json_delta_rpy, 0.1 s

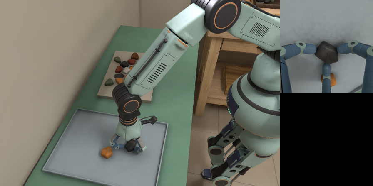R 516 272 15, 0 -1 -100, 12 99 -1, 45, tips 0 -30 133, 27 16 133, -27 16 133. Base. Camera 418 768 765, 9 -72 -69, -99 -10 -1

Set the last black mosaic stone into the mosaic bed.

{"arm": {"grip": 0.28, "index": {"index_x": -2.7, "index_y": -1.4, "index_z": -0.7}, "middle": {"middle_x": 2.8, "middle_y": -1.4, "middle_z": -0.8}}}
